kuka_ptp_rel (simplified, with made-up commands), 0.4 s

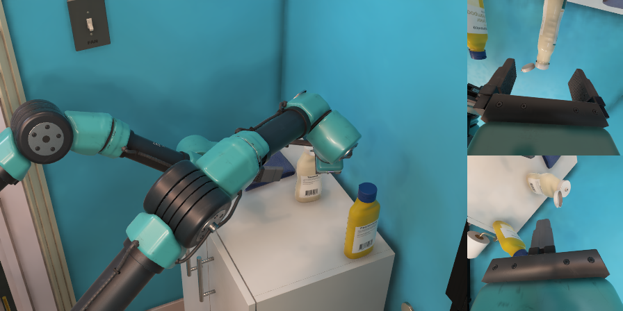R joints 3 41 61 7 48 42, 817 -346 248, 51 35 -79, 63 46 62, 0. L joints -27 64 74 -17 -22 -3, 836 -193 150, 73 -63 -26, 65 76 -3, 94. Camera -256 -881 1261, 62 45 -65, 58 -81 -1

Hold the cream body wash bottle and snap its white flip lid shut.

R: PTP_REL {A1 -0.44, A2 2.01, A3 -1.41, A4 1.09, A5 -2.76, A6 1.20}
L: PTP_REL {A1 0.37, A2 4.76, A3 -4.74, A4 -0.44, A5 -4.72, A6 -0.64}
